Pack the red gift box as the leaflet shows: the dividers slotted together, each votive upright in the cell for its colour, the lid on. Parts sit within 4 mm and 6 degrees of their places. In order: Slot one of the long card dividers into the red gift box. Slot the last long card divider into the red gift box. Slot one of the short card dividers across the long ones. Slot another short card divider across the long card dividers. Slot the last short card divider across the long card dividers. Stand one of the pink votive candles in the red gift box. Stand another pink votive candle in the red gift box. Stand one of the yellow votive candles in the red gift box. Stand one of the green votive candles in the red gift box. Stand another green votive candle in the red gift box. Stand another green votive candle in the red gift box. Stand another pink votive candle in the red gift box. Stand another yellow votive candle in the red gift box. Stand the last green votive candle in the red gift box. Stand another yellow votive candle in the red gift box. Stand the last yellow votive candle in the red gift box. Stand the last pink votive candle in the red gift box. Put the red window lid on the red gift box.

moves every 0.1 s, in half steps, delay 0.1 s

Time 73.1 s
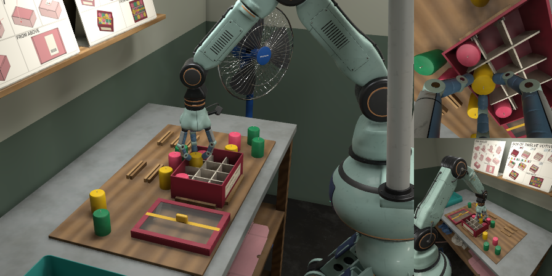C526 R491671573500600500518500402036t500474646i523513646m477513646e552546567

hold
R500500500
hold
Rt500509497i488494496m512494495
Rt500503499i496498499m504498499
R500500500t500499500i501500500m499500500
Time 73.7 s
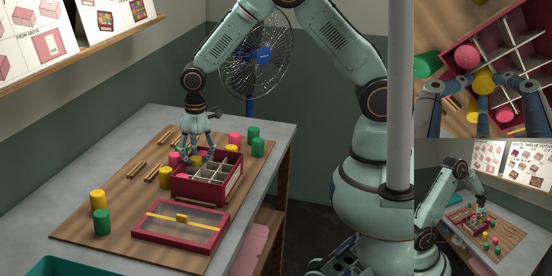C526 R491672573500600500518500402037t500474646i524513646m477513646e551547567

Rt500497500i502501500m498501500
hold
hold
R500498500
R500484500m499500500
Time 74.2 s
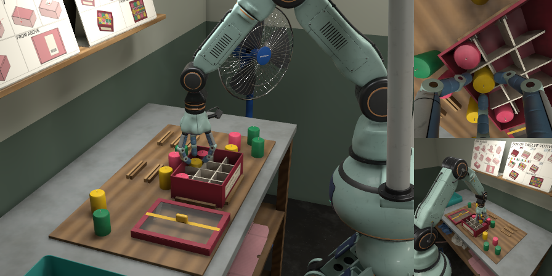C526 R491672573500600500518500402041t500471646i526514646m476514646e551547567

R498468504500504500500m499500500
R491462517500518500500t500499500m498501500
R484468531500534500500i500501500
R479482544500544500500
R476494550500548500500i501501500
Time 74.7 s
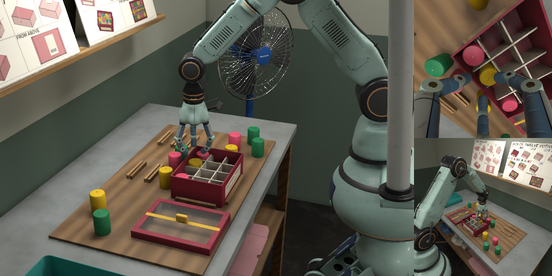C526 R489664578500600500500500400043t500470646i526514646m474515646e554545569

R474502552500548500500
R474506554502548500500
R476512552502548500500t500499500
R476512550500544500500
R479514542500536500500
